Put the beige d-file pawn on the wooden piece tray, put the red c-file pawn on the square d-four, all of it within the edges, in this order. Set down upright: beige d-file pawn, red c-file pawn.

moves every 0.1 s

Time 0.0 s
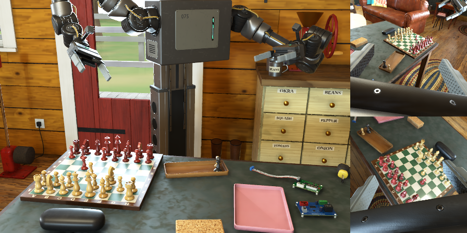C518 R433560551549553431443460429110e387464616 L582550568413517453455512588110e655564656

hold
R498503498 L498500501
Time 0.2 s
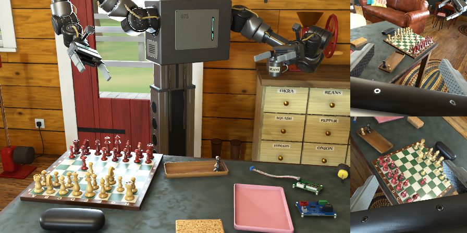C518 R433560551549553431442460429110e386464616 L581550568413517453455512588110e655564656

R500509491500501500500 L499500500
R502518481501504498500 L501500499
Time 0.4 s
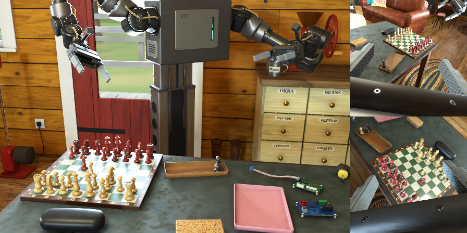C518 R433562549548553430442460429110e385466615 L581550568413517453455512588110e655564656

R504526474503509496460
R503530470504514495460
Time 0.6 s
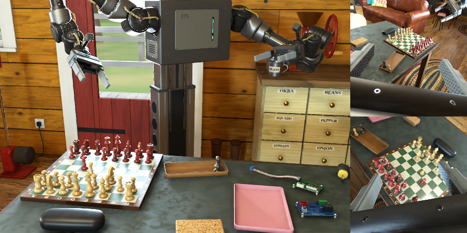C518 R434567544545553429436464432089e383472610 L582550568413517453454512588110e655564656

R502530471505517494460
R501529472505518494460
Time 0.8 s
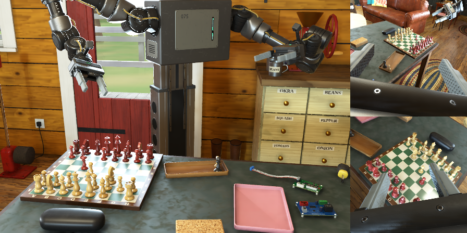C518 R434573538539554425427469439060e380479605 L582550568413517453454512588110e655564656

R501529472505518493467 L500500501
R501529472505518493500
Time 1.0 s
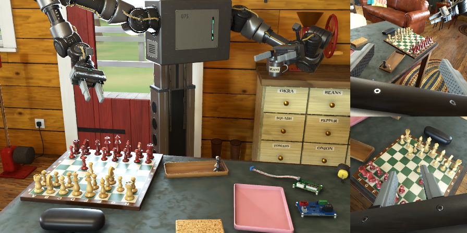C518 R434579532533555423419474447034e379486600 L582550568413517453454512588110e655564656

R501530472506518493500
R501529472506518494500
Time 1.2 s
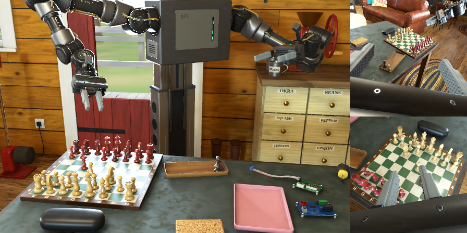C518 R435585527527556422412480456034e378494597 L582550568413517453454512588110e655564656

R501529473505518494500
R501530473505519494500
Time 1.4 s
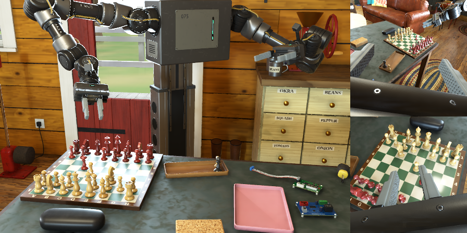C518 R435590521519558421407485466034e377502593 L582550568413517453454512588110e655564656

R501530473505518493500
R501530473506518493500
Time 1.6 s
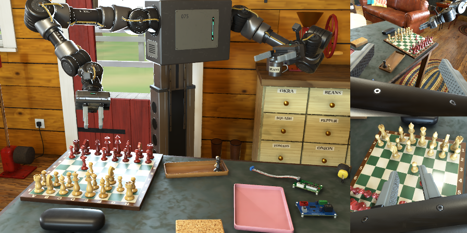C518 R435596516513560421403491478034e377512591 L582550568413517453455512588110e655564656

R501530473506518493500
R501531474505517494500
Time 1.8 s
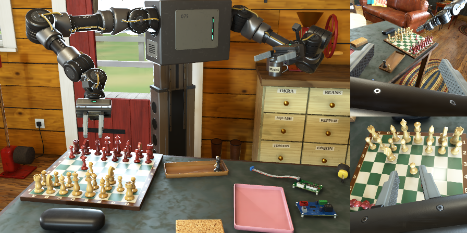C518 R435602511506562422401496489034e377522589 L582550568413517453455512588110e655564656

R501532475504514495500
R500528479503510497500
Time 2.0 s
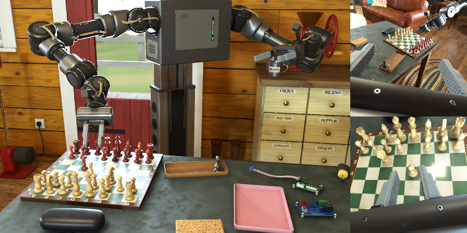C518 R435608506501564423400499498034e379533588 L582550568413517453455512588110e655564656

R500520485
R500512492501502500500
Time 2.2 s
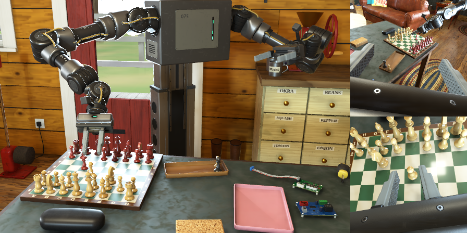C518 R435612503500565424400500501034e381539587 L582550568413517453455512588110e655564656

hold
hold
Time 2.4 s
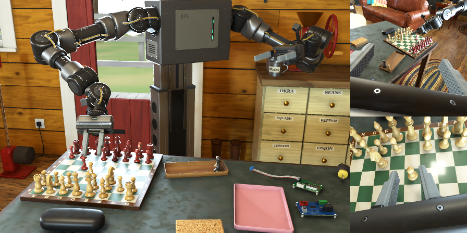C518 R435613503499565424400500501034e381541586 L582550568413517453455512588110e655564656

hold
hold
R499506495
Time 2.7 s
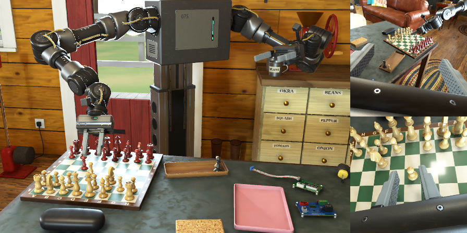C518 R435613503499565424400500501034e381541586 L582550568413517453455512588110e655564656

R499512491
R499517488
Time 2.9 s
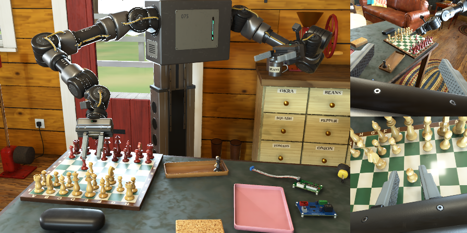C518 R435615501499565424400500501034e382543586 L582550568413517453455512588110e655564656

R499517488
R499514491
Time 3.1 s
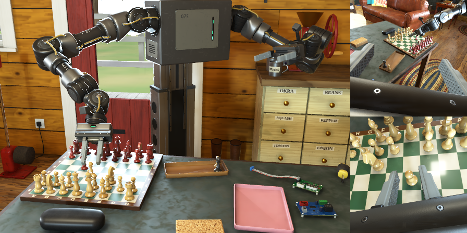C518 R435619498499565424400500501034e383546586 L582550568413517453455512588110e655564656

R500509494
R500504497
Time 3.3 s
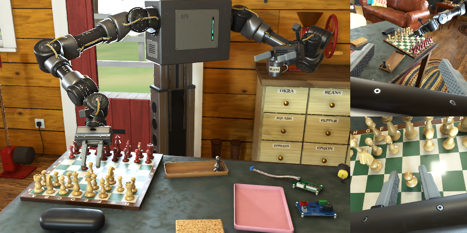C518 R435620497499565424400500501034e384549585 L582550568413517453455512588110e655564656

R500501498499500500500
hold
